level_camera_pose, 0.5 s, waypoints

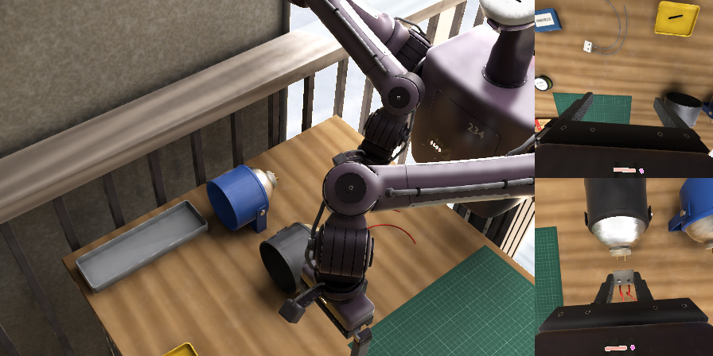R 164 994 809, -28 94 -21, -60 0 80, 34. L 97 863 473, 0 100 0, -56 0 83, 110. Base. Camera 1100, 0 74 67, 100 0 0
R541748452472594479440500580034 L524716368500600500444500583110 B500500500

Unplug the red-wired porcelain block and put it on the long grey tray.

R527700453470594482440496580000
